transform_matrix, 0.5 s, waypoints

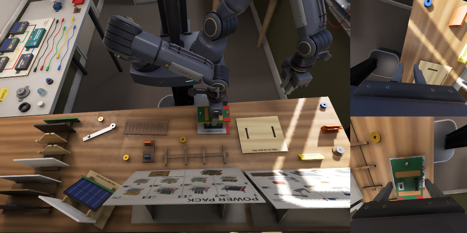R 372 158 935, 0 -1 -100, -100 3 0, 88. L 303 450 981, 0 0 -100, 99 17 0, 27. Base. Camera 787 77 1659, -49 -10 -87, 0 99 -11
right matrix: -0.035 -0.999 -0.003 0.372 -0.999 0.035 -0.011 0.158 0.011 0.003 -1.000 0.935; gripper: 0.088
left matrix: -0.167 0.986 0.004 0.303 0.986 0.167 -0.002 0.450 -0.003 0.003 -1.000 0.981; gripper: 0.027
base: 0.000 0.000 0.000

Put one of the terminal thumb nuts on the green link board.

right matrix: -0.032 -0.999 0.000 0.372 -0.999 0.032 0.002 0.138 -0.002 0.000 -1.000 0.985; gripper: 0.048
left matrix: -0.167 0.986 0.004 0.303 0.986 0.167 -0.001 0.450 -0.002 0.003 -1.000 0.981
